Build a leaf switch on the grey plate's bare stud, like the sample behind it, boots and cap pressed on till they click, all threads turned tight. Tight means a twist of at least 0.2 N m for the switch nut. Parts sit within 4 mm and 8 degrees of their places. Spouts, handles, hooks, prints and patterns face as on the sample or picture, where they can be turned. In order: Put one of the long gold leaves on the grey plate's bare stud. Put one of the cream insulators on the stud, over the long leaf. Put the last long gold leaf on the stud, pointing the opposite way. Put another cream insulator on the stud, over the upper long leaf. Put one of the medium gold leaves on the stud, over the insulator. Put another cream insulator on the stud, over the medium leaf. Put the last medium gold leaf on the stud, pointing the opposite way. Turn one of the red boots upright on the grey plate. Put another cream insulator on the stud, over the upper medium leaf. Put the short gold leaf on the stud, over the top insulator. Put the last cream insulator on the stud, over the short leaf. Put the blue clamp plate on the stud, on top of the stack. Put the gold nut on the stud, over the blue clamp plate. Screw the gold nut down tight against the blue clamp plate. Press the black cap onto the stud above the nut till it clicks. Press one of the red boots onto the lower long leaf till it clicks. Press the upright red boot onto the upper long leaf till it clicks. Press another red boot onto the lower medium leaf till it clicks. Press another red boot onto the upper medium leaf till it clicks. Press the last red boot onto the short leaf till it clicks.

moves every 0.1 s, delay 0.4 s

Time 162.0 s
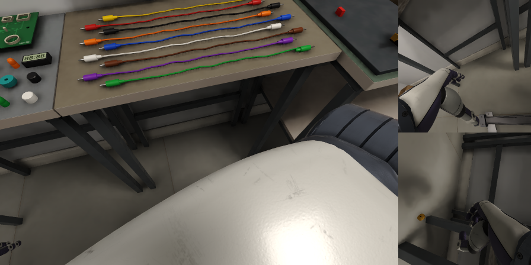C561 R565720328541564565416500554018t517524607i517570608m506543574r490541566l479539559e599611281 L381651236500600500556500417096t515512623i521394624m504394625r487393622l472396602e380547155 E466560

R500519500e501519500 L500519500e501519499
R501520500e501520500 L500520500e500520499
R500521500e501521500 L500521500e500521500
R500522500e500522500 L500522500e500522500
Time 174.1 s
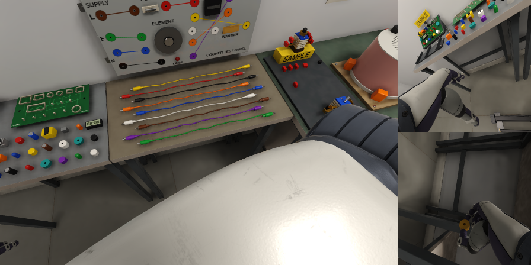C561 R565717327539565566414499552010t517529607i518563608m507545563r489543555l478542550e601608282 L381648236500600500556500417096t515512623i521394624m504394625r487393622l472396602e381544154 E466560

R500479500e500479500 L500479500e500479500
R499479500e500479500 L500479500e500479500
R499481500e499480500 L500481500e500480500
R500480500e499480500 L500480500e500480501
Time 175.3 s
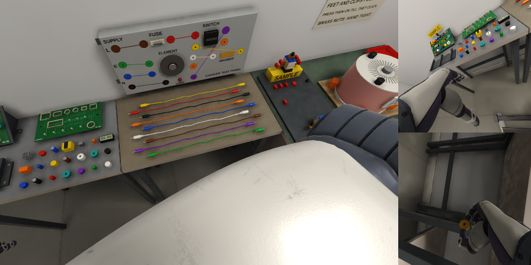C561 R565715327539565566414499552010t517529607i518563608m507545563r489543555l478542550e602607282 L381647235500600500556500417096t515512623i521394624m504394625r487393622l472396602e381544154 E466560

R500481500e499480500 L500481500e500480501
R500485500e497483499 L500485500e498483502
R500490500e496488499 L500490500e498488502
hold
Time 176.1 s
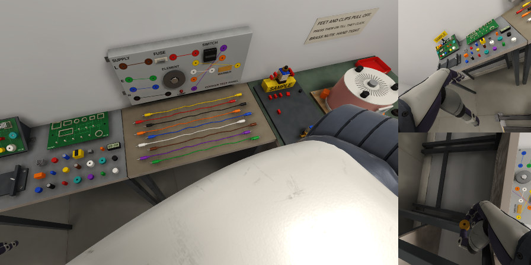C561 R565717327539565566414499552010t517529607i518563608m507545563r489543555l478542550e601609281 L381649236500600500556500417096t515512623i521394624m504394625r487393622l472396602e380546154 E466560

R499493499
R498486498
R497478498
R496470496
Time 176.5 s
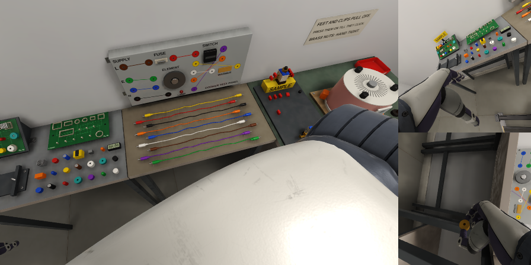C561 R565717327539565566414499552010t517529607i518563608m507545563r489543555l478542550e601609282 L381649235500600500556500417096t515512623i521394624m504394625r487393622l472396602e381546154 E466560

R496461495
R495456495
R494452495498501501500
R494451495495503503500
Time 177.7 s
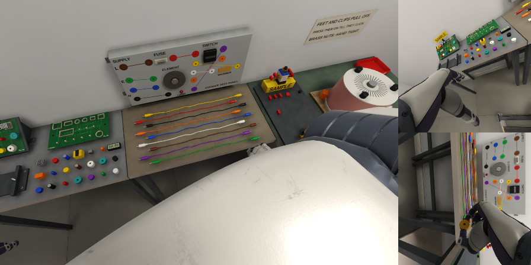C561 R557671323536584542425499566010t517529607i518563608m507545563r489543555l478542550e616569304 L381649236500600500556500417096t515512623i521394624m504394625r487393622l472396602e380546154 E466560

R462479518487514518500
R461485520488514519500
R460490521489514520500
R460492522490514520500
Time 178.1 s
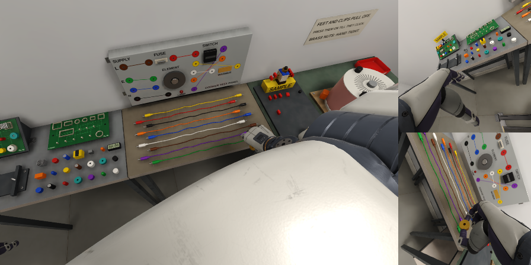C561 R543656327520597515440500580010t517529607i518563608m507545563r489543555l478542550e612556317 L381649236500600500556500417096t515512623i521394624m504394625r487393622l472396602e381546154 E466560

R460494521492513520500e501541485
R461495520494512518500e497544487
R466496517496509513500
R472496514498505508500
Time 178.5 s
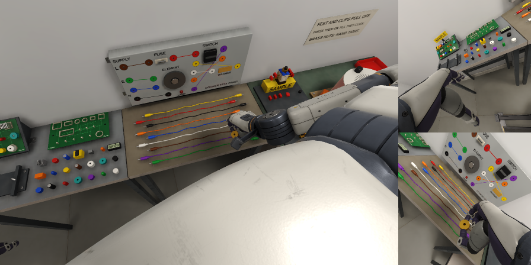C561 R525650334493600496457500590010t517529607i518563608m507545563r489543555l478542550e612563314 L381649236500600500556500417096t515512623i521394624m504394625r487393622l472396602e381546154 E466560

R481497509499502504500
R488498505
R494499502
hold
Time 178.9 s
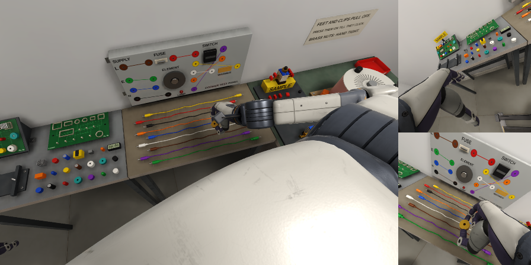C561 R509648342470595491472500596010t517529607i518563608m507545563r489543555l478542550e609580310 L381649235500600500556500417096t515512623i521394624m504394625r487393622l472396602e381546154 E466560

hold
hold
B498495500
B495487500
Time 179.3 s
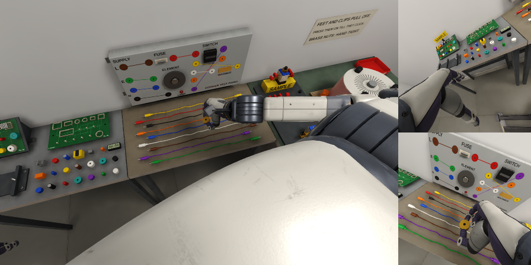C561 R504647344468594491473500596010t517529607i518563608m507545563r489543555l478542550e607585310 L381649236500600500556500417096t515512623i521394624m504394625r487393622l472396602e381546154 E466560

B492478500
B490469499
B487460499
B484453499
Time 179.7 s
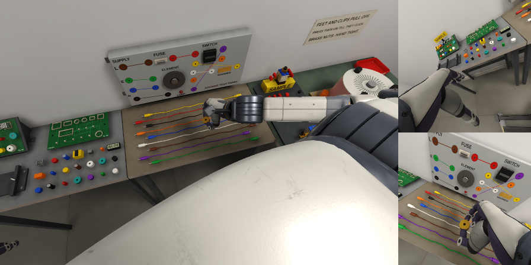C561 R505647344468594491473500596010t517529607i518563608m507545563r489543555l478542550e609585310 L382649236500600500556500417096t515512623i521394624m504394625r487393622l472396602e382546154 E466560

B482447499
R501500500t501507497i503488493 B481443499
B480440499
B479437499
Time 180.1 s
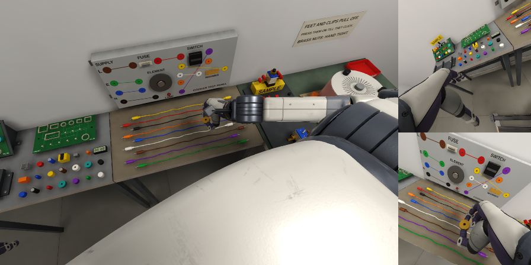C561 R504647344468594491473500596010t517529607i518563608m507545563r489543555l478542550e608584310 L382649235500600500556500417096t515512623i521394624m504394625r487393622l472396602e381546154 E466560

B479436499
B478436499
B479438499
B481441499
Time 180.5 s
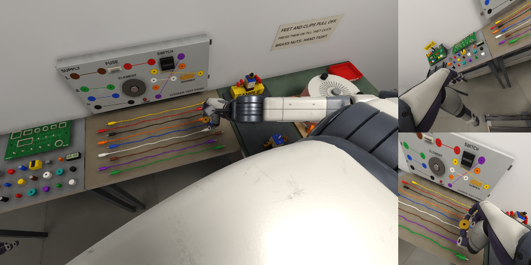C561 R504647344468594491473500596010t517529607i519563608m507545563r489543555l478542550e603585309 L381649236500600500556500417096t515512623i521394624m504394625r487393622l472396602e377546153 E466560

B482446499
B484452499
B487458499
B489466499
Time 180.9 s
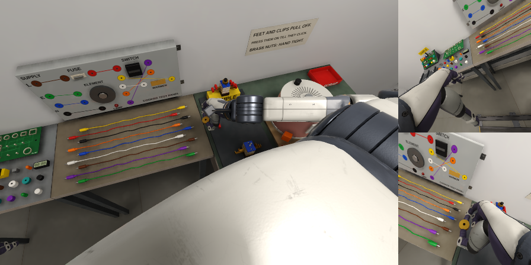C561 R504647344467594491473500596010t517529607i519563608m507545563r489543555l478542550e606584310 L381649236500600500556500417096t515512623i521394624m504394625r487393622l472396602e380546154 E466560

B491474499
B494482500
B497492500
hold
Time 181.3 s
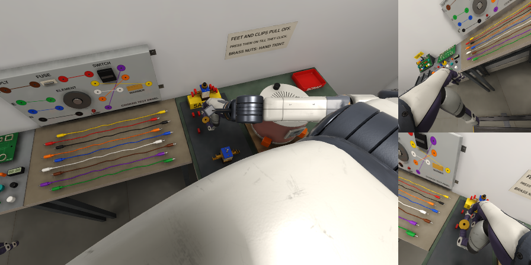C561 R504647344467594491473500596010t517529607i519563608m507545563r489543555l478542550e606584310 L381649235500600500556500417096t515512623i521394624m504394625r487393622l472396602e380546154 E466560

hold
hold
hold
hold
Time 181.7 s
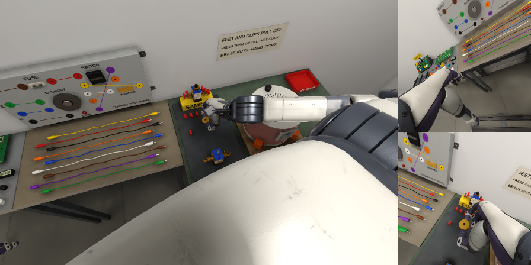C561 R504647344467594491473500596010t517529607i519563608m507545563r489543555l478542550e607584310 L381649236500600500556500417096t515512623i521394624m504394625r487393622l472396602e380546154 E466560

R501506500500500501500
R499514500499500503500
R499528500498500507500t502508497
R500540501497500512500
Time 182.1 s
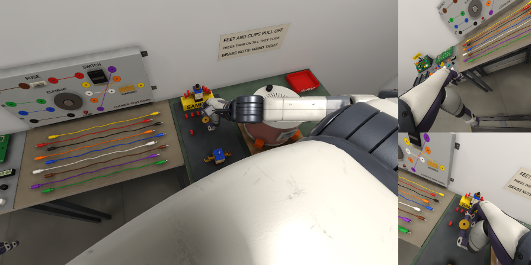C561 R504647344467594491473500596010t517529607i519563608m507545563r489543555l478542550e607585310 L381649235500600500556500417096t515512623i521394624m504394625r487393622l472396602e380546154 E466560

R502549502496499515500
R503553501496499515500
R502549500497500511500
R500540499
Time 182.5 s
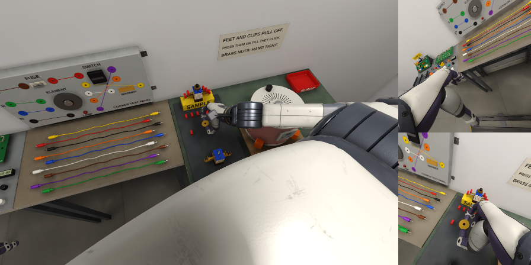C561 R504658344458590488473500596010t518529607i519563608m507545563r489543555l478542550e607590305 L381649236500600500556500417096t515512623i521394624m504394625r487393622l472396602e381546154 E466560

R499527500
R499516500
R500507500
R501503500500500500500
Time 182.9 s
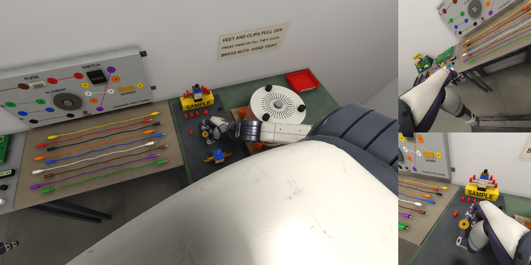C561 R503678344445582484472500596010t518529607i519563608m507545563r489543555l478542550e603601297 L381649235500600500556500417096t515512623i521394624m504394625r487393622l472396602e380546154 E466560

hold
hold
hold
hold
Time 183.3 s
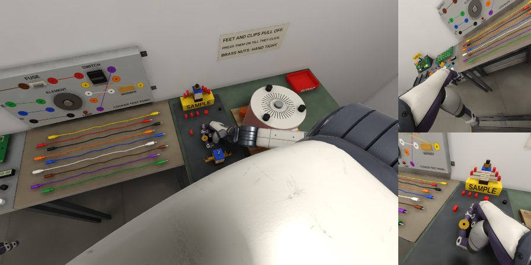C561 R503683344445582484472500596010t518529607i519563608m507545563r489543555l478542550e601604295 L381649236500600500556500417096t515512623i521394624m504394625r487393622l472396602e381546154 E466560

hold
R500499501
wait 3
R500501500
R499503499
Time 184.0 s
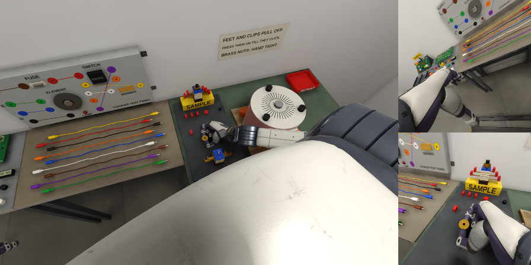C561 R503683345445582484472500596010t518529607i519563608m507545563r489543555l478542550e601604296 L381649236500600500556500417096t515512623i521394624m504394625r487393622l472396602e381546154 E466560

R499504499
R499504499
R499504500
R499505500
hold
R500500500
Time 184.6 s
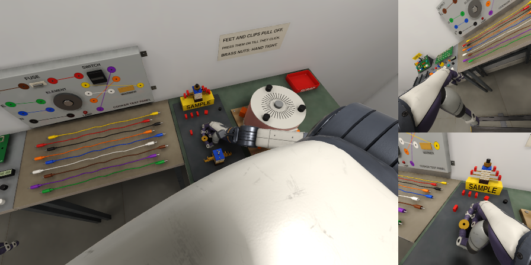C561 R503684344445582484472500596010t518529607i519563608m507545563r489543555l478542550e600605295 L381649236500600500556500417096t515512623i521394624m504394625r487393622l472396602e381546154 E466560

hold
hold
hold
hold
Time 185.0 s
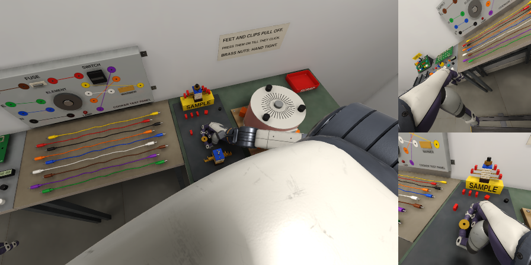C561 R503685345445582484472500596010t519529607i520563607m507545563r489543555l478542550e600605295 L381649236500600500556500417096t515512623i521394624m504394625r487393622l472396602e380546154 E466560

hold
Rt500506497i500491496
Rt500502499i500497499
R500500499t500499500i500501500
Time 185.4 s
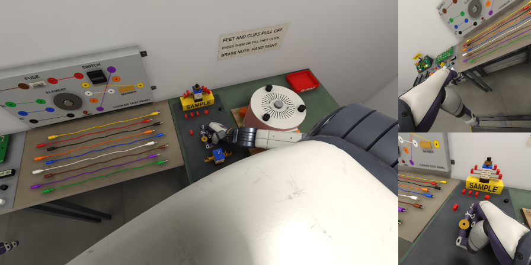C561 R503685344445582484472500596010t519529607i520563608m507545563r489543555l478542550e600605295 L381649236500600500556500417096t515512623i521394624m504394625r487393622l472396602e381546154 E466560

Rt500496500i501503500
Rt499494500i500505500
Rt499493501i499507500m500499505r500498504l501498504
Rt498497500i498505500m500500506r500499503l500499503
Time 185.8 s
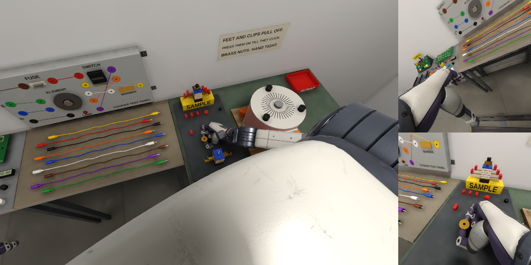C561 R503685344445582484472500596011t519529607i519564608m507545563r489543555l478542550e600605295 L381649236500600500556500417096t515512623i521394624m504394625r487393622l472396602e381546154 E466560

Rt499500499m500500506r500498506l501498505
R500499500t499501499i499500500m500500505r500499503l500499503
R500493500m500499505l500499503
R500487501501499498500m500499504r500499505l501499505
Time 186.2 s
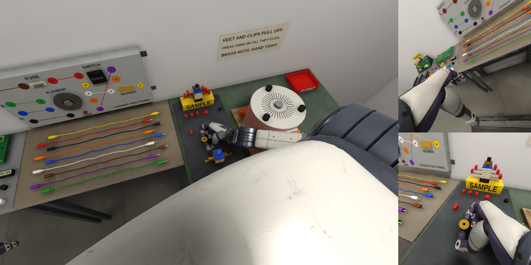C561 R503685344445582484472500596021t518522607i518571608m507544567r490542558l478541553e600605295 L381649236500600500556500417096t515512623i521394624m504394625r487393622l472396602e381546154 E466560

R499486500504496490500t500503499i500497499m500499502r500499504l501500503
R497488500507491480500t500501500i500499500r500500504l501500502
R496490499510488473500t500504499i500496499m500500499r500501500
R497492499512487471500t500500501i500501500m500500501r500500501
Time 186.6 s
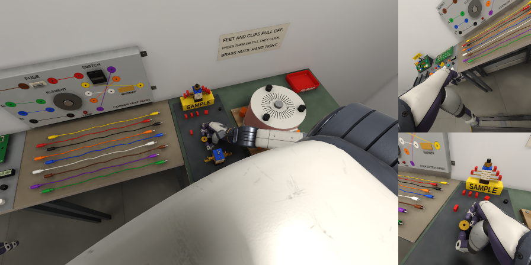C561 R503682344446583484471500596020t517523606i517571608m507544573r490541562l478539557e601604296 L381649236500600500556500417096t515512623i521394624m504394625r487393622l472396602e381546154 E466560

R499497499512488474500i500501500m500500501
R501500499510490480500
R501501499506495489500t500499500
R500501500502498496500
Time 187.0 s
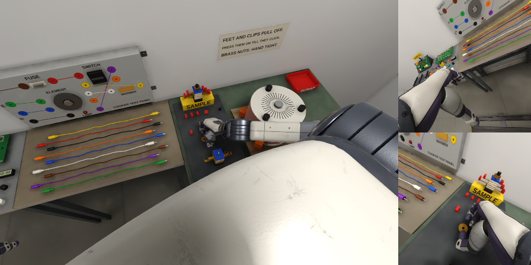C561 R503678344480598491457499590015t517526606i517568607m507543574r490541566l479539559e598601306 L381649235500600500556500417096t515512623i521394624m504394625r487393622l472396602e381546154 E466560

hold
R500500501500500500500
R500501500
R500505500
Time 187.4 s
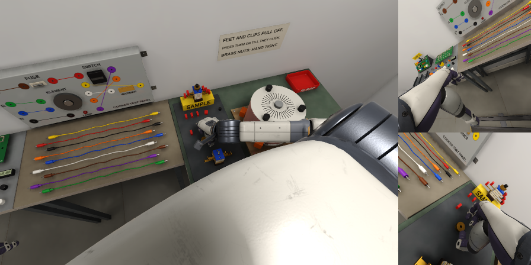C561 R504678344500600500448500586017t517524607i517570607m507543575r490540566l479539559e595603308 L381649236500600500556500417096t515512623i521394624m504394625r487393622l472396602e381546154 E466560

R500509500
R500511500
R500510500
R500508500
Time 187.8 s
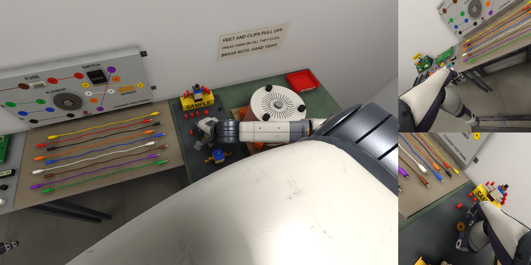C561 R504680344500600500448500586017t517524607i517570607m507543575r490540566l479539559e594603308 L381649236500600500556500417096t515512623i521394624m504394625r487393622l472396602e381546154 E466560

R499506500
R500504500
R500503500
hold
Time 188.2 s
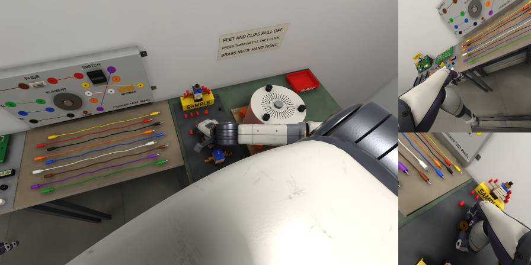C561 R504683344500600500448500586017t517524607i517570607m507543575r490540566l479539559e593605307 L381649236500600500556500417096t515512623i521394624m504394625r487393622l472396602e381546154 E466560

hold
Rt500506500i500494501
Rt500507500i500497500
Rt501506498i501495498m500500498r500500498l500500499
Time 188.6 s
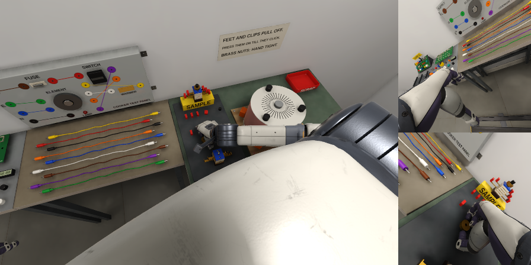C561 R504685344500600500448500586017t517524607i517570607m507543575r490540566l479539559e593606306 L381649236500600500556500417096t515512623i521394624m504394625r487393622l472396602e381546154 E466560

Rt500498499i500498499m499500500r500500499l501500500
Rt500503498i501492497m500500498r500500498l500500499
Rt501510496i502487495m500500497r500500497l501500497
Rt502514495i503487494
Rt502513494m500500497r500500497
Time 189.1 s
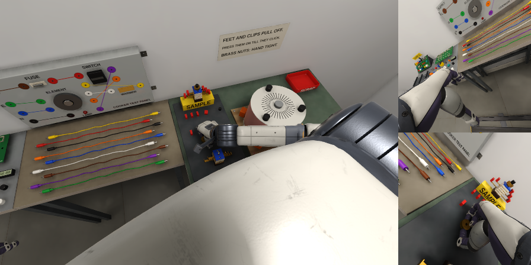C561 R504685344500600500448500586011t517529606i518566607m507543574r490540565l479539559e593606306 L381649236500600500556500417096t515512623i521394624m504394625r487393622l472396602e381546154 E466560

Rt502515494i502486494m500500497r500500497l501500498
Rm500500497l500500498
Rm500500497r500500497l500500498
R500498500m500500497r500501497l500501498
